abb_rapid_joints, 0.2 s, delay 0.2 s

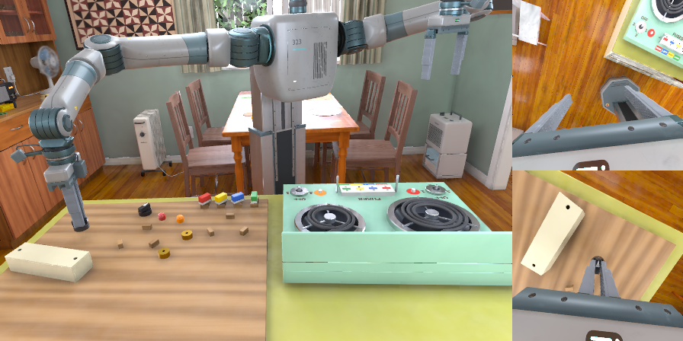R joints 76 103 -99 79 -83 68 79, 274 -833 62, 0 -1 -100, -97 25 0, 12. L joints 109 55 -86 125 -70 99 -107, 459 261 330, 0 0 -100, 0 -100 0, 128. Torso joints 777. Base. Camera 1165 -752 507, -82 40 -40, 46 89 -5
T_ROB_R: MoveAbsJ [75.6,103.2,-99.1,79.3,-82.8,67.8,79.3], vmax, fine, tool0;
T_ROB_R: g_MoveTo 11.7;
T_ROB_L: MoveAbsJ [109.1,54.5,-86.2,125.3,-69.6,99.1,-107.3], vmax, fine, tool0;
T_ROB_L: g_MoveTo 128.0;
Set_torso [777.2];
Set_base [0.0,0.0,0.0];

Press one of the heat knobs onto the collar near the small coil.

T_ROB_R: MoveAbsJ [73.6,104.6,-93.5,100.1,-89.4,70.1,86.1], vmax, fine, tool0;
T_ROB_R: g_MoveTo 0.0;
T_ROB_L: MoveAbsJ [109.1,54.5,-86.3,125.3,-69.6,99.1,-107.2], vmax, fine, tool0;
Set_base [-0.1,0.1,0.0];
